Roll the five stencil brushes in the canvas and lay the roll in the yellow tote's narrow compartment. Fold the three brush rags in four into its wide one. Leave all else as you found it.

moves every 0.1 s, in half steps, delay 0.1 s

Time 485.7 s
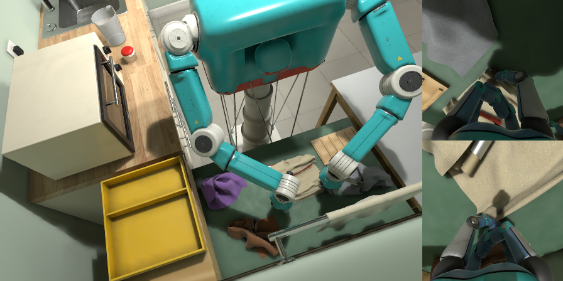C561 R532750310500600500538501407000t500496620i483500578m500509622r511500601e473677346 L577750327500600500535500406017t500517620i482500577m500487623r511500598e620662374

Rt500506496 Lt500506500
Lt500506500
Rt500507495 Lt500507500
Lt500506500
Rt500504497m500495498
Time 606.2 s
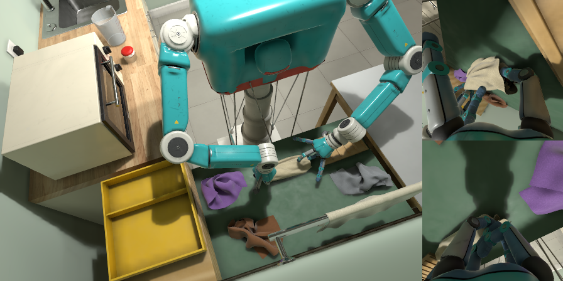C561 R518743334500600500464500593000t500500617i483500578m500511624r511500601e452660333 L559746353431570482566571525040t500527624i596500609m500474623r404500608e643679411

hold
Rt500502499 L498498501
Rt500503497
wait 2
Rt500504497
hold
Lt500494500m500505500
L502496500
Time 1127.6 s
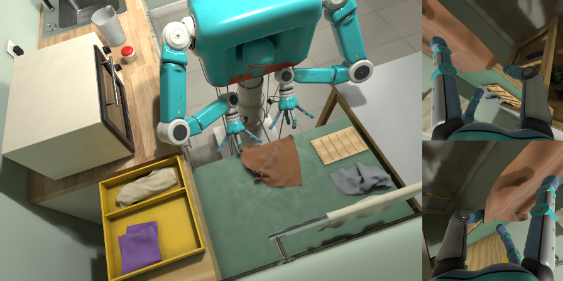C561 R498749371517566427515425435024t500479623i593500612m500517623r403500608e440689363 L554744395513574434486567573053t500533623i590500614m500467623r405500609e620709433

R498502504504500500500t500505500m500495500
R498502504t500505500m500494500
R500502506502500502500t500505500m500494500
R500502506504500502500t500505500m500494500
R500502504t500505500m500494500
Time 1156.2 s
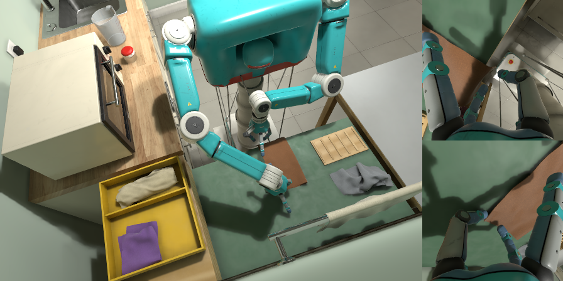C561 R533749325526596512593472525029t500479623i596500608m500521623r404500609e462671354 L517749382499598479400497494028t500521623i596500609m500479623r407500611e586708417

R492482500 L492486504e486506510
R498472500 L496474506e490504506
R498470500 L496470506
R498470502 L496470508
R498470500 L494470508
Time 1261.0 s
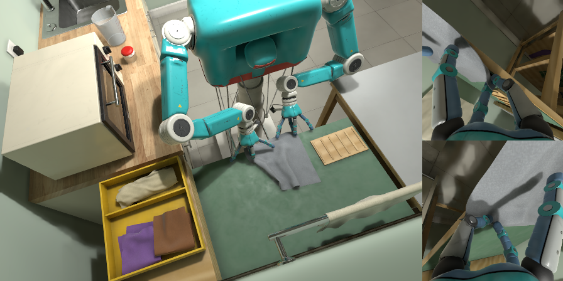C561 R509751363512588454523453415004t500493622i596500608m500510623r409500613e448670353 L557750388513572432487570570000t500506626i575500622m500494628r424500622e618716450

R494500513
R494498515t500496502
R494498515t500495503
R494498515t500495503e504500499
R495498511t500494503e504500499
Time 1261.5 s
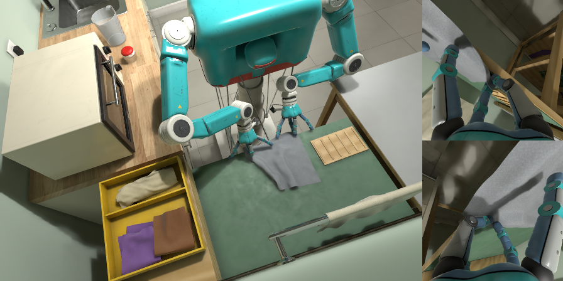C561 R508751367512588454523453415004t500493622i596500608m500510623r409500613e448671354 L557750388513572432487570570000t500506626i575500622m500494628r424500622e618716450

R498494508
R498486506t500494503
R499478504t500494502
R499476504494500498500t500499500
R496480505488500497500t500502499
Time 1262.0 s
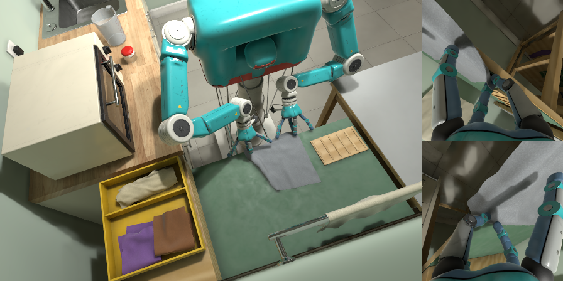C561 R507747368513587453522451416010t500486625i596500608m500510623r409500613e448670353 L557750388513572432487570570000t500506626i575500622m500494628r424500622e618716450

R495484511486500498500t500504499
R492486514484500497500t500503499
R489488518485500496500
R489490516485500496500
R493492510490500497500e510506503
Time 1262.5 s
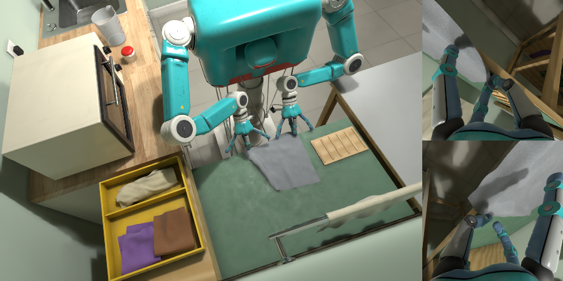C561 R505744371516579441521439423006t500490623i596500608m500510623r409500613e449674355 L557750388513572432487570570000t500506626i575500622m500494628r424500622e618716450

hold
hold
hold
R500498506498500499500t500492500m500508500
R499500512t500483500m500516500
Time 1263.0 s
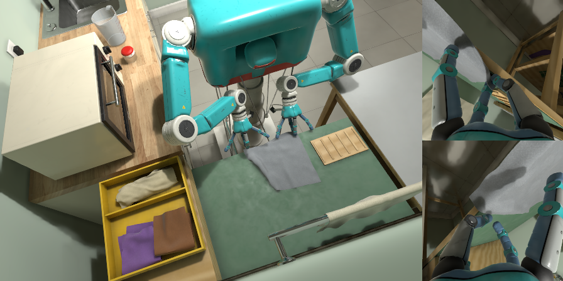C561 R505743372516578440520438424008t500489623i596500608m500511623r409500613e450674355 L557750388513572432487570570000t500506626i575500622m500494628r424500622e618716450

R496500513496500499500t500481500m500524500
R497500512t500474500m500528500
R497500512496500499500t500472500m500530500
R497500512496500499500
R497500510496500499500t500487499
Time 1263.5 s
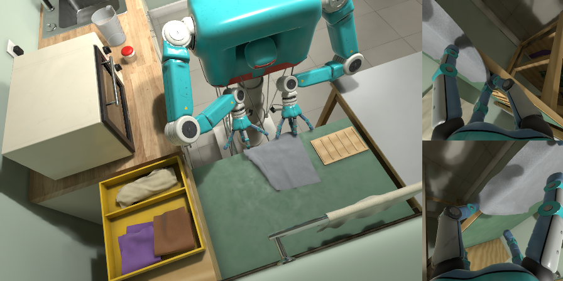C561 R504744375517576437520435426079t500453624i596500608m500546624r409500613e452678356 L557750388513572432487570570000t500506626i575500622m500494628r424500622e618716450

R498500508
R498502508496500499500
R498502508496500499500
R498502506496500499500
R499502504496500499500
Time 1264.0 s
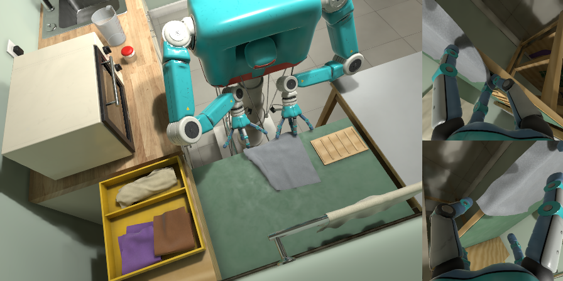C561 R503745377518574435519432429090t500448623i596500608m500551623r409500613e453680358 L557750388513572432487570570000t500506626i575500622m500494628r424500622e618716450

R499502502496500499500
R500502500496500499500
R500502500
R499502502496500499500
R499502502
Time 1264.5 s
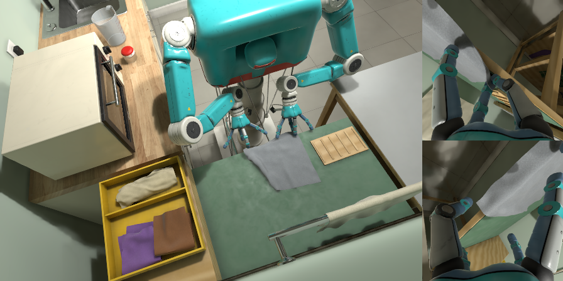C561 R503746377518571432518430431090t500448623i596500608m500551623r409500613e453682359 L557750388513572432487570570000t500506626i575500622m500494628r424500622e618716450

R500504500496500499500
R500504500496500499500
R500504500496500499500e510502503
R502506501496500499500
R502506499
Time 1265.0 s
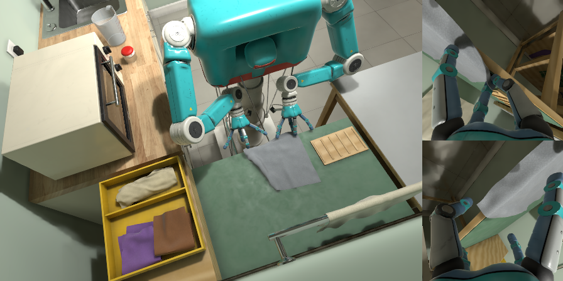C561 R504748377519569430518427434090t500448623i596500608m500551623r409500613e455683360 L557750388513572432487570570000t500506626i575500622m500494628r424500622e618716450

R501506498496500499500
R501506498
R501506498496500499500
R501506498
R501506498496500499500
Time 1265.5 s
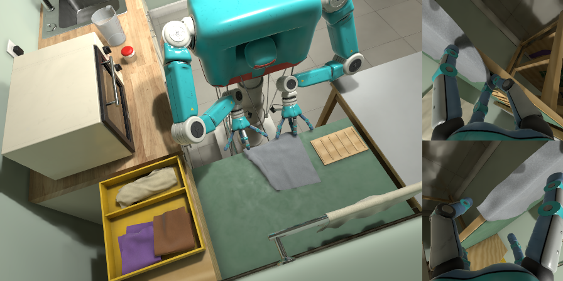C561 R504750376520566428517425436090t500448623i596500608m500551623r409500613e455685360 L557750388513572432487570570000t500506626i575500622m500494628r424500622e618716450

R501508496
R502508494496500499500
R502508492
R503504488498500499500
R505498483
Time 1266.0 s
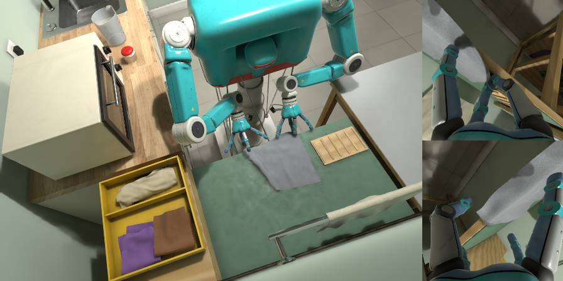C561 R505753373520564426516423438090t500448623i596500608m500551623r409500613e455686361 L557750388513572432487570570000t500506626i575500622m500494628r424500622e618716450

R506496481
R506498481e502486492
R506498481e504486493
R506498481
R504498480
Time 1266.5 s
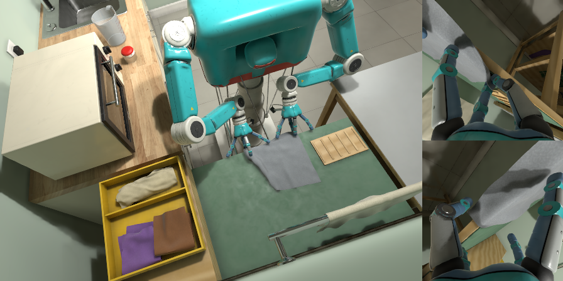C561 R506753368520564426516423438090t500448623i596500608m500551623r409500613e455683359 L557750388513572432487570570000t500506626i575500622m500494628r424500622e618716450

R503498482
R503498490
hold
R500498500
hold
Rt500497500m500504500
R499498502498500499500t500492500m500509500
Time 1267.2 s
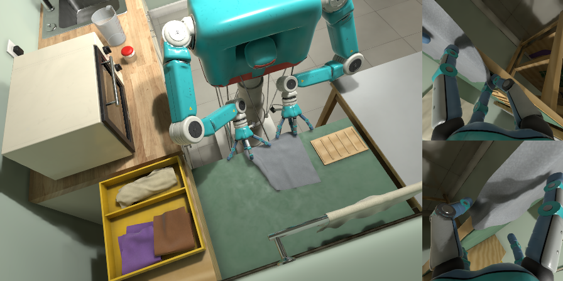C561 R507753365520564426516423438091t500448623i596500608m500552623r409500613e454681359 L557750388513572432487570570000t500506626i575500622m500494628r424500622e618716450

R499498502496500499500m500508500
R499498502496500499500
R499498502496500501500
R499498502494500500500
R499498502494500498500
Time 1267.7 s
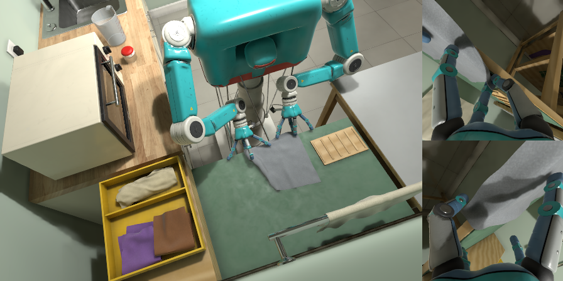C561 R507753365520561423516421441105t500441623i596500608m500559623r409500613e455683359 L557750388513572432487570570000t500506626i575500622m500494628r424500622e618716450

R499498502496500499500
R499498502496500499500
R501498496
R502498492
R503498490
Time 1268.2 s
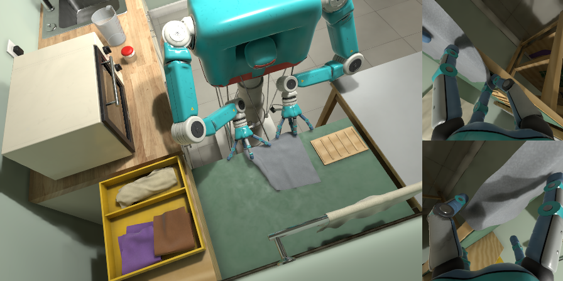C561 R507753365521559422515419443106t500441623i596500608m500559623r409500613e455684360 L557750388513572432487570570000t500506626i575500622m500494628r424500622e618716450

R503496490e506492495
R502496494
hold
hold
R501496498
R502494494
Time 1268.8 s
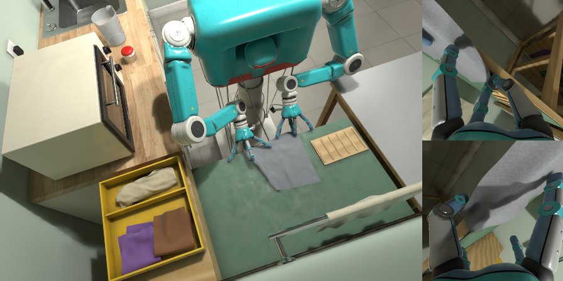C561 R507753363521559422515419443106t500441623i596500608m500559623r409500613e456682359 L557750388513572432487570570000t500506626i575500622m500494628r424500622e618716450

R501492496
R499490502
R499488504
R498488506
R498490508
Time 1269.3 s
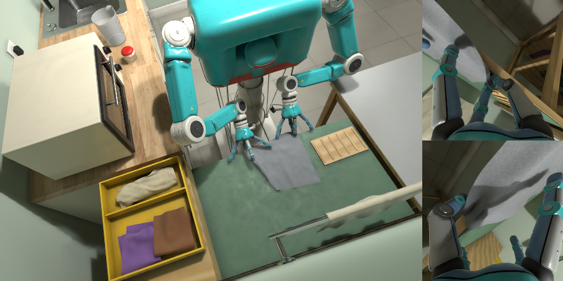C561 R507751363521559422515419443106t500440623i596500608m500559623r409500613e455681358 L557750388513572432487570570000t500506626i575500622m500494628r424500622e618716450

R498492508
R497492510
R497492510
R497492510
R498490508
